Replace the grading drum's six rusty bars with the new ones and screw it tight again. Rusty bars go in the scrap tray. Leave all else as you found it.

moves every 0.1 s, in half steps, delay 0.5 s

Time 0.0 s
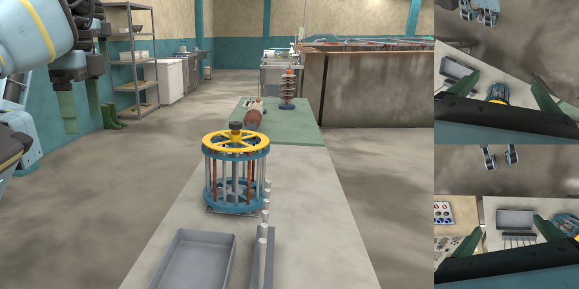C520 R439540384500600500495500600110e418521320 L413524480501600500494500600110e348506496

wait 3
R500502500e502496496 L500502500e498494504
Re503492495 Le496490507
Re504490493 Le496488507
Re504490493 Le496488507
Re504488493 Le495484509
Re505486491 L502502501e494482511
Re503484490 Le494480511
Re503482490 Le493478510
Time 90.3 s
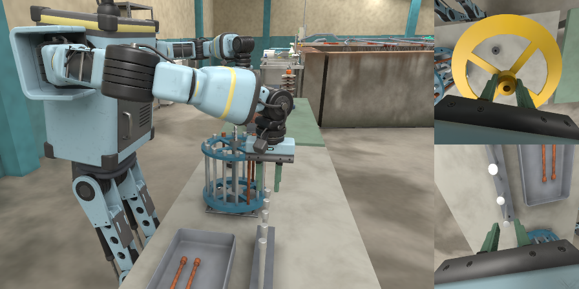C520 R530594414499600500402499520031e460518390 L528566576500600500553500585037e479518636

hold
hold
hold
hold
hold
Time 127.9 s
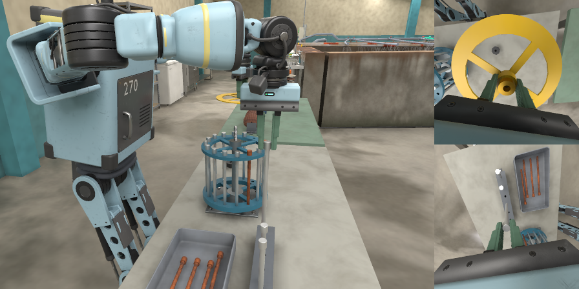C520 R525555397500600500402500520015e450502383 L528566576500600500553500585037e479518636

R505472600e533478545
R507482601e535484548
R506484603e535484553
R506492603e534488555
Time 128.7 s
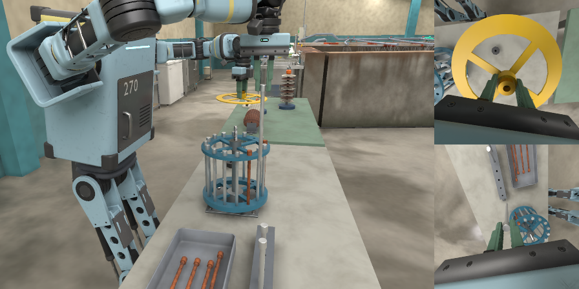C520 R528534436500600500402500520015e462489399 L528566576500600500553500585037e479518636

R506498603e528496579
R506500603e525498584
R506502603e521502588
R507500601e516504593
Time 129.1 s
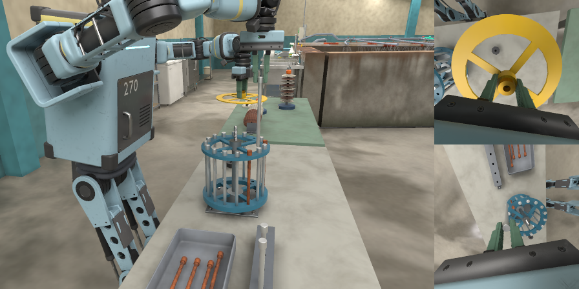C520 R530532459500600500402500520015e469487413 L528566576500600500553500585037e479518636

R505502596e511508590
R504518573e509514568
R502526547e508514540
R502524522
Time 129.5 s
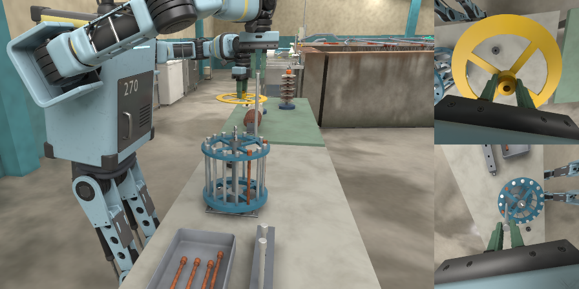C520 R531533482499600500402499520015e476486430 L528566576500600500553500585037e479518636

R500518504
R499508497
R498502499
hold
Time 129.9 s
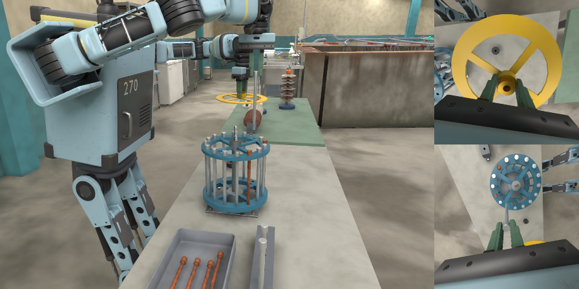C520 R533534502499600500402499520015e479488449 L528566576500600500553500585037e479518636

hold
hold
hold
R500508500
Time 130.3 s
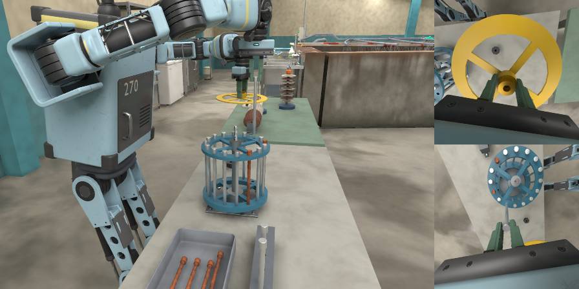C520 R533539505500600500402500520015e479490450 L528566576500600500553500585037e479518636

R502518501
R502522501
R502522501
R500520500
R498516499
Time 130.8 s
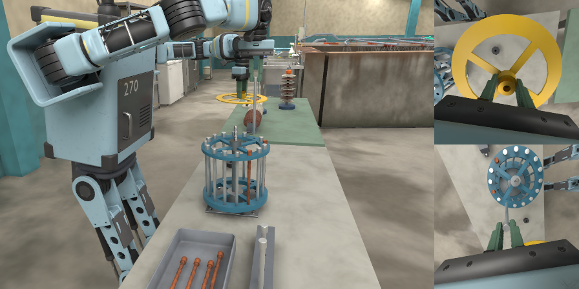C520 R533539505500600500402500520015e479490450 L528566576500600500553500585037e479519636

R498508499
hold
hold
R500516500
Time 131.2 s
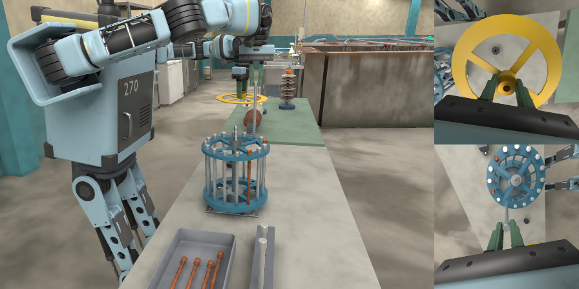C520 R533543505500600500402500520015e480493450 L528566576500600500553500585037e479519636

R500538500
R500568500e506528492
R498590499e508538493
R498602499e510548494
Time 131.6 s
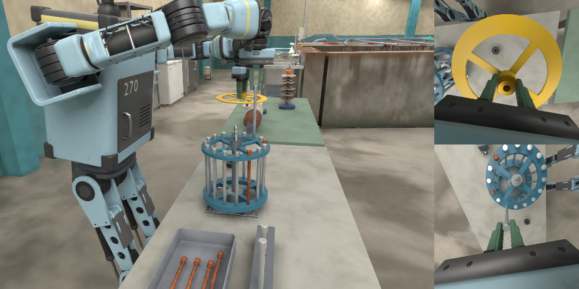C520 R533546505500600500402500520015e481494450 L528566576500600500553500585037e479519636

R499604497e508552498
R499600497e506552501
R500584500
R500562500
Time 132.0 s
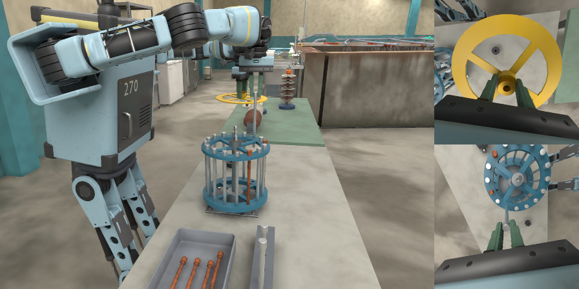C520 R533554505500600500402500520015e482498449 L528566576500600500553500585037e479519636

R500540500
R500526500
R498520499
R498510499
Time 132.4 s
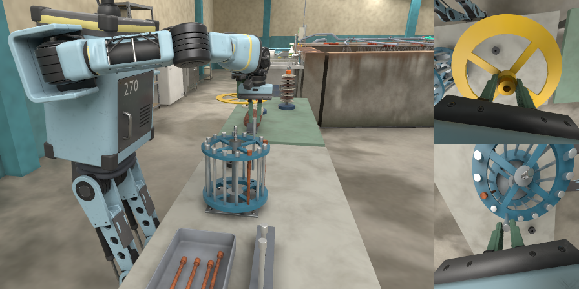C520 R533577505500600500402500520015e483509448 L528566576500600500553500585037e479518636

hold
hold
R500500500500500500513
hold
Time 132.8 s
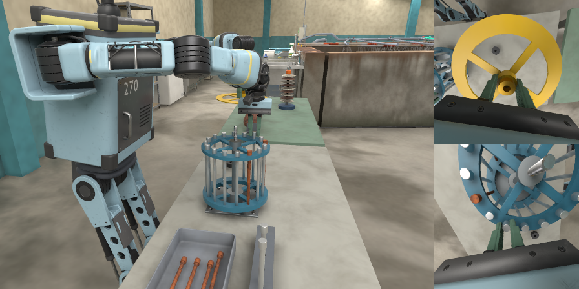C520 R533588505500600500402500520015e484516449 L528566576500600500553500585037e479518636

hold
hold
R500496500
R500482500
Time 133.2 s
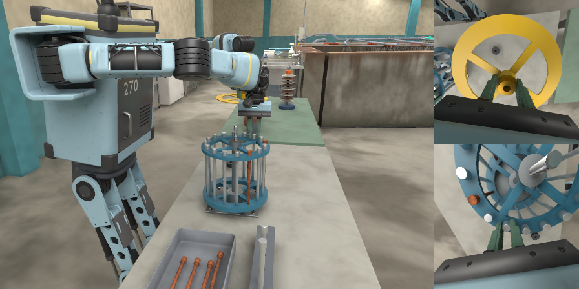C520 R533589505500600500402500520015e484516449 L528566576500600500553500585037e479518636

R501466498
R502454492
R506452480e500466484
R518466453e498474470
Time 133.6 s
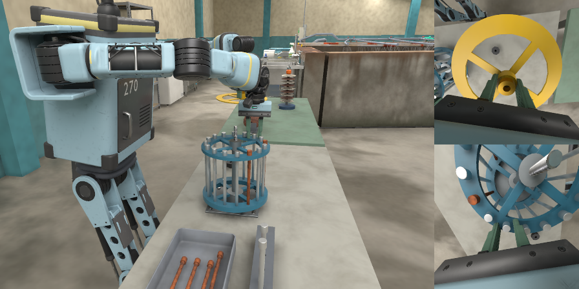C520 R533589505500600500402500520028e484517449 L528566576500600500553500585037e479518636

R528486427
R529504425
R523522440
R514538469
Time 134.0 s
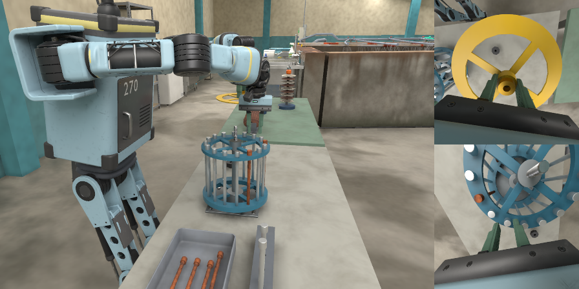C520 R534583504500600500402500520028e484513448 L528566576500600500553500585037e479518636

R505546491
R500538500
R500524500
R498510499
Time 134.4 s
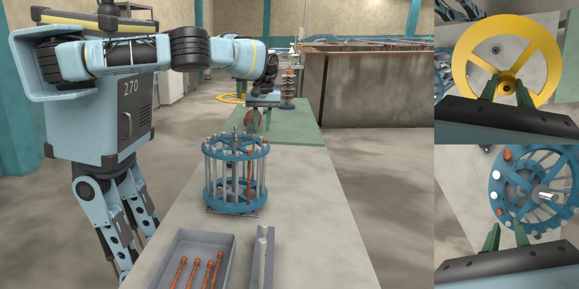C520 R539579491500600500402500520028e483511440 L528566576500600500553500585037e479518636

hold
hold
R500500500500500500472
hold
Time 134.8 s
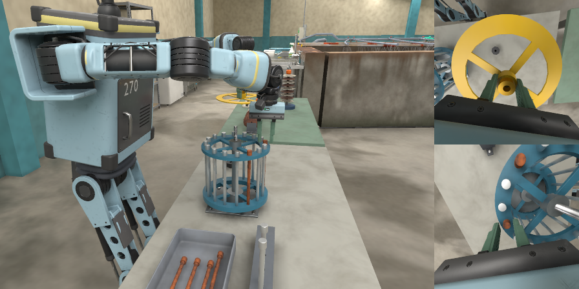C520 R540588487500600500402499520028e483516439 L528566576500600500553500585037e479519636

R500500500
hold
hold
hold
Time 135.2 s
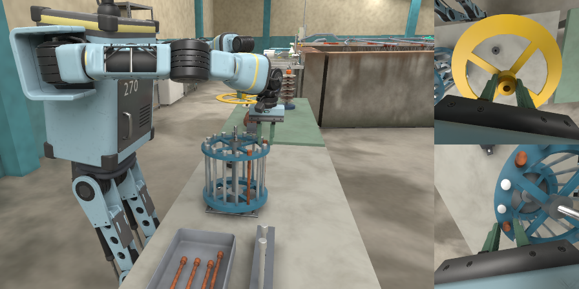C520 R540589487500600500402500520028e483517439 L528566576500600500553500585037e479519636

R500484500
R500464500e498474499
R500436500e496458498
R500416500e495452497
R500402500e495448497
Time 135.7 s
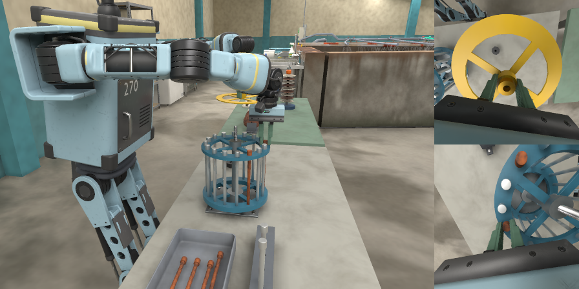C520 R540589487500600500402500520015e483517439 L528566576500600500553500585037e479519636

R500394500e493446501
R499394502e493448505
R499400502e493452510
R497428501e495466509
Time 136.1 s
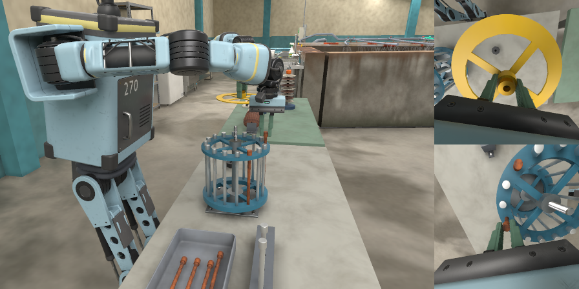C520 R540579487500600500402500520015e483512438 L528566576500600500553500585037e479518636

R499452502
R500478500
hold
hold
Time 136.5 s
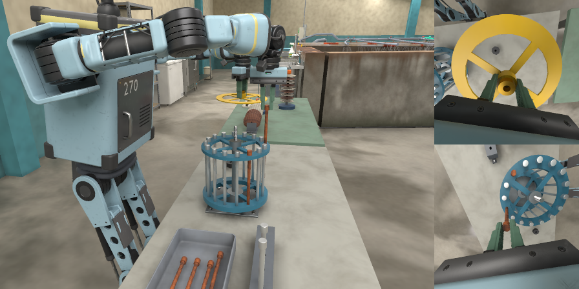C520 R540556487500600500402500520015e481500438 L528566576500600500553500585037e479518636

R500484500
R498466499
R497446496498502499500
R492438489496502500500
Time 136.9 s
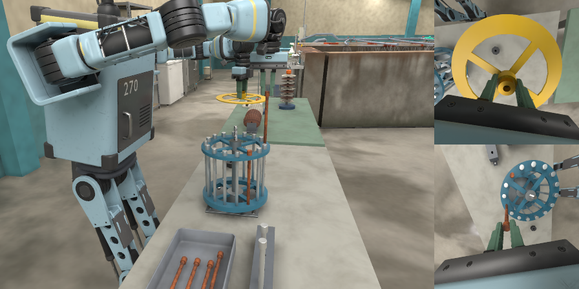C520 R540547488500600500402500520015e480495440 L528566576500600500553500585037e479518636

R479452471492500502500
R465476447487500502500e484470457
R452498424482500504500e479472434
R443508412479500505500e476478426
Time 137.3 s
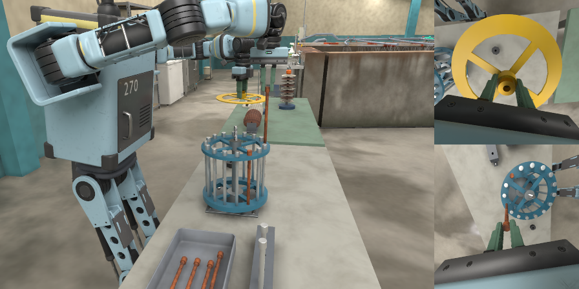C520 R540543487500600500402500520015e480494440 L528566576500600500553500585037e479518636

R438518408477500506500e473486427
R437516410477500506500e469486431
R439516411477500506500e469488436
R440522409477500506500e470494438
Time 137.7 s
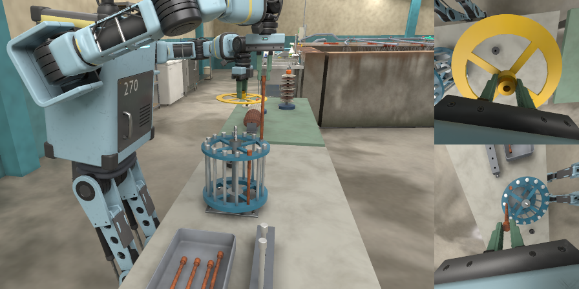C520 R535534479499600492402500520015e477488436 L528566576500600500553500585037e479518636

R440526409477502506500e468496442
R443528412477502506500e468500446
R442540417477500506500e472508451
R447548422479500505500e474512455
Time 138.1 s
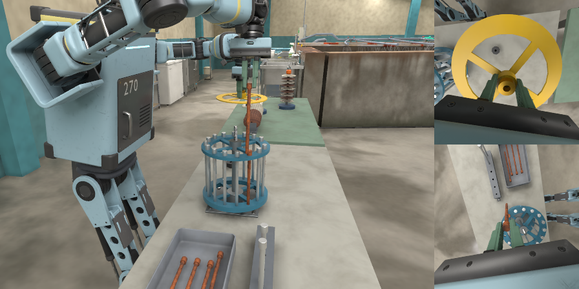C520 R521538459495597475402500520015e471483420 L528566576500600500553500585037e479518636

R451556426479500505500e480518462
R454566432479500505500e486526467
R460574443482500504500e494530474
R466584450485502503500e503538481
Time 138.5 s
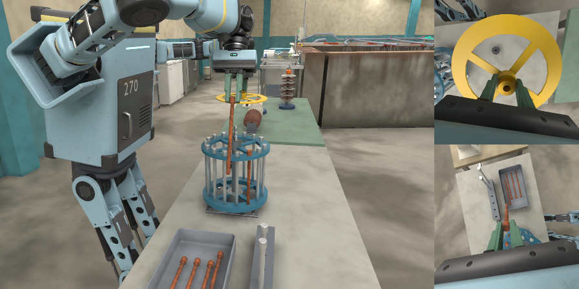C520 R508544440491591459402500521015e464483407 L528566576500600500553500585037e479518636

R472592460487502502500e510544490
R479592471489500503500
R485596478492500502500
R490602485493500501500
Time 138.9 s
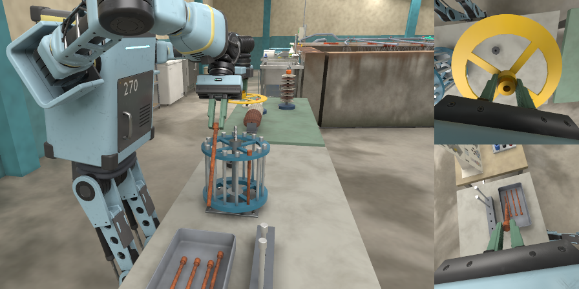C520 R497558424489583445402501520015e459487397 L528566576500600500553500585037e479518636

R496602491493500501500
R497598496495500502506
R498584499e515566510
R500570500503500499500e504560502
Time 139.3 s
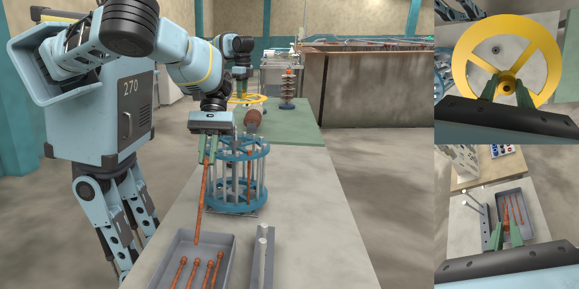C520 R492578416487577438402500521015e461496395 L528566576500600500553500585037e479518636

R499568502514500496500e488552484
R499572502525498495500e470554468
R499578502533498493500e463552460
R502576501536500492500e461538463
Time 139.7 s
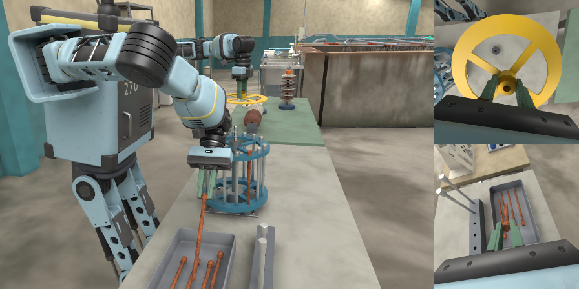C520 R491600414486574434402500521015e467511398 L528566576500600500553500585037e479518636

R502578501538500493500e462534469
R502574501537500490500
R498574504536500492500
R501564503532500492500
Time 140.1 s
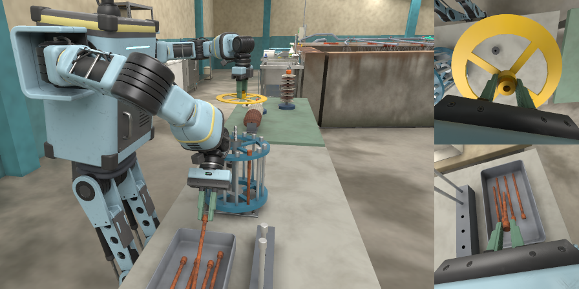C520 R491616414488582444402500521016e464524395 L528566576500600500553500585037e479518636

R501544503523500494500
R500526500513500498500
R502510501505500498500
R500502500503500499500
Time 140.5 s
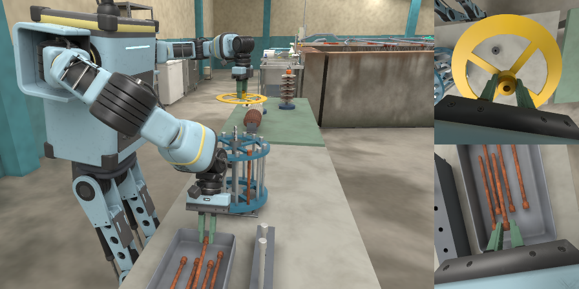C520 R491633414493595468402500521015e456532388 L528566576500600500553500585037e479518636

hold
hold
R500500500500500500510
hold
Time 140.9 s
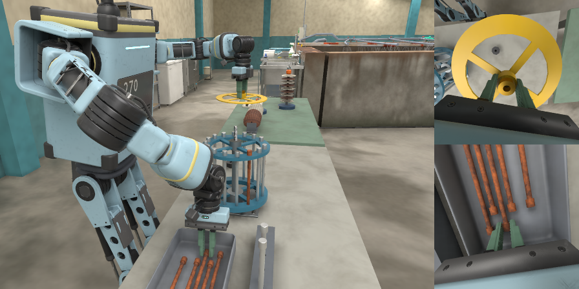C520 R491642415496598482402500521015e451537385 L528566576500600500553500585037e479518636

hold
hold
R499492502
R499478502503500499500
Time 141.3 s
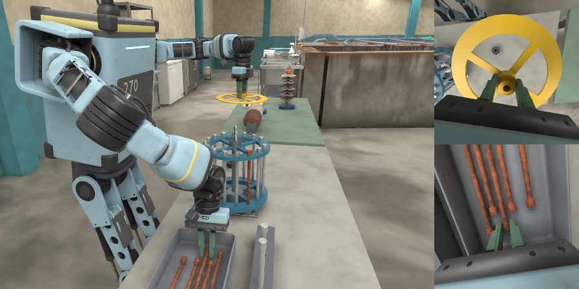C520 R491642415497598483402500521016e451537385 L528566576500600500553500585037e479518636

R500454500504500500500
R500428500507500499500e482454474
R500408500507500499500
R500402500507500499500
R503400499510500498500
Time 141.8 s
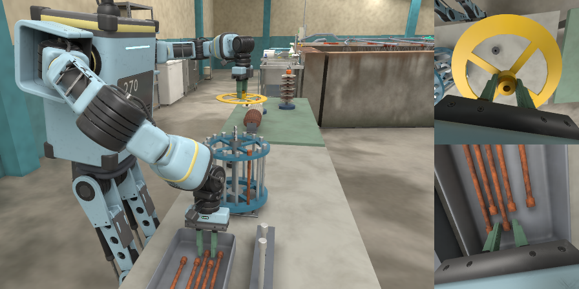C520 R491642415496598482402500521025e451537385 L528566576500600500553500585037e479518636

R506400494510500498500
R509400487507498499504e467454480
R516402479507498499500e472456485
R525408470507500499500e476464489
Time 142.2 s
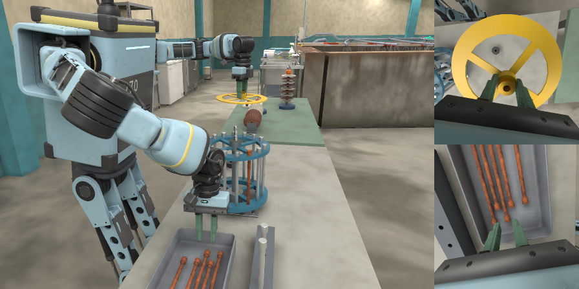C520 R491627415497599487402500521025e446528379 L528566576500600500553500585037e479518636

R535418460507500499500e483472493
R547434446506500501503
R554456434504500500500
R560474426
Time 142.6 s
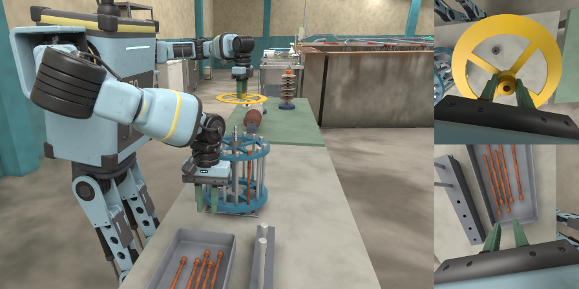C520 R492605414499600494402500520029e438518374 L528566576500600500553500585037e479518636

R563490420
R564500423
R563506425e544504524
R553516435e543508525
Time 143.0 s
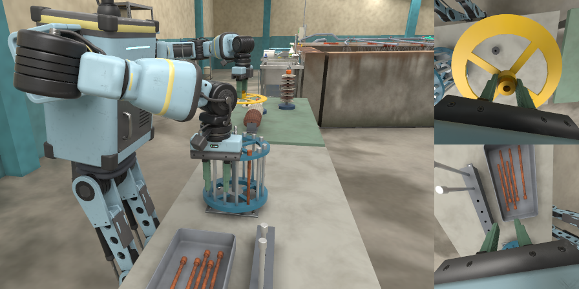C520 R500587405499600499402499520032e434512372 L528566576500600500553500585037e479519636

R535528455
R518542475
R507552490
R504544497
